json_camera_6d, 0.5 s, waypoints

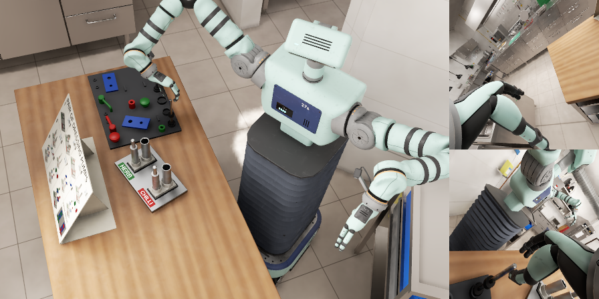R -203 -201 1829, 15 67 73, 87 26 -42, 36, tips 13 15 104, 18 63 106, 3 63 106. L 335 227 1321, -6 59 80, 62 -61 50, 81, tips 13 10 103, 18 -89 104, 3 -90 105. Base. Camera 1544, 6 -59 -81
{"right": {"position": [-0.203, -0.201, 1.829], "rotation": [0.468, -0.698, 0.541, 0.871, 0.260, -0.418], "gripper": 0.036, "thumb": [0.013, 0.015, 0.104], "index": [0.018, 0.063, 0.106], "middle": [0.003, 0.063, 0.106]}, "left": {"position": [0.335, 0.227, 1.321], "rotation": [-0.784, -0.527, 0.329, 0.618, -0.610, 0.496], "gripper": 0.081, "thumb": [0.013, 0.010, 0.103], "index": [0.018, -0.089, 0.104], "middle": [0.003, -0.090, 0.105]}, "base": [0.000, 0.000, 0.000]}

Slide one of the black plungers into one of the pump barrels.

{"right": {"position": [-0.206, -0.169, 1.874], "rotation": [0.468, -0.698, 0.542, 0.871, 0.260, -0.418], "gripper": 0.018, "thumb": [0.013, 0.022, 0.104], "index": [0.018, 0.052, 0.106], "middle": [0.003, 0.052, 0.106]}, "left": {"position": [0.334, 0.227, 1.321], "rotation": [-0.784, -0.526, 0.329, 0.618, -0.610, 0.497], "gripper": 0.081, "thumb": [0.013, 0.010, 0.103], "index": [0.018, -0.089, 0.104], "middle": [0.003, -0.090, 0.105]}, "base": [0.000, 0.000, 0.000]}
